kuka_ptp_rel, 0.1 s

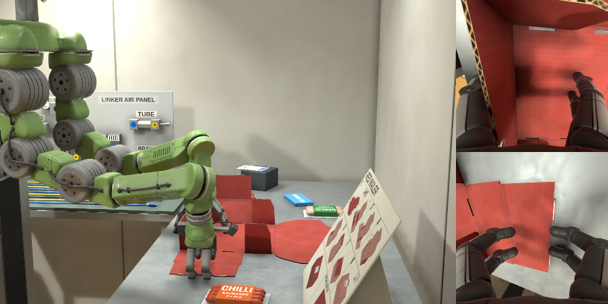R joints 17 5 56 40 151 133 -149, 544 -258 10, 2 34 -94, -5 -94 -34, 49, tips 18 -31 131, 18 34 131, -18 34 131, -18 -31 131. L joints -19 -2 52 59 126 139 -36, 503 50 13, 2 0 -100, 100 -2 2, 126, tips 19 75 146, 18 -74 147, -18 -74 146, -18 75 146. Torso joints 679. Base. Camera 702 -1568 531, -7 98 -17, 100 7 -1

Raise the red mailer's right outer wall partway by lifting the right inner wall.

R: PTP_REL {A1 1.22, A2 0.85, A3 -0.70, A4 -0.72, A5 2.05, A6 0.68, A7 -1.38}
R: GRIP(34.3)
R: SET_index({index_x 0.0, index_y -1.0, index_z -0.1})
R: SET_middle({middle_x 0.0, middle_y -1.1, middle_z -0.1})
L: GRIP(117.9)
